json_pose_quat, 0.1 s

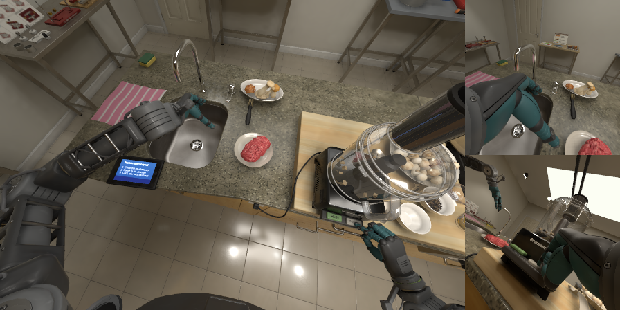R 289 -406 1030, 69 34 -64, 57 28 77, 0, tips 21 44 80, 17 48 124, 6 44 74, -10 40 67. L 563 162 1161, 31 -53 -79, -86 -51 0, 96, tips 15 12 123, 21 -104 125, 4 -106 126, -13 -107 122. Base. Camera 219 10 1598, 41 7 -91, 17 -99 0
{"right": {"position": [0.289, -0.406, 1.030], "rotation": [0.223, 0.479, 0.768, 0.362], "gripper": 0.000, "thumb": [0.021, 0.044, 0.080], "index": [0.017, 0.048, 0.124], "middle": [0.006, 0.044, 0.074], "ring": [-0.010, 0.040, 0.067]}, "left": {"position": [0.563, 0.162, 1.161], "rotation": [0.159, 0.821, -0.471, 0.281], "gripper": 0.096, "thumb": [0.015, 0.012, 0.123], "index": [0.021, -0.104, 0.125], "middle": [0.004, -0.106, 0.126], "ring": [-0.013, -0.107, 0.122]}, "base": [0.000, 0.000, 0.000]}

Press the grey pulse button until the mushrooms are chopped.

{"right": {"position": [0.289, -0.405, 1.039], "index": [0.017, 0.049, 0.124], "middle": [0.006, 0.043, 0.074], "ring": [-0.010, 0.040, 0.066]}, "left": {"position": [0.563, 0.162, 1.162], "index": [0.021, -0.106, 0.125]}}
